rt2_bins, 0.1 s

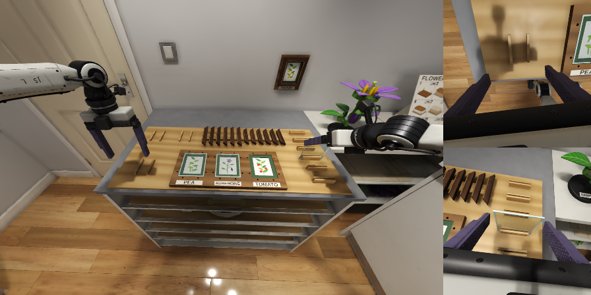R 605 -373 120, 69 0 -72, 1 -100 0, 112. L 512 355 124, -10 -1 -99, 11 -99 0, 115. Base. Head 3 43. Camera 153 4 502, 73 3 -68, 4 -100 0

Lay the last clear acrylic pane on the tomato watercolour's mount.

0 128 128 127 128 128 128 32 128 128 128 128 128 128 26 128 128 128 128 128
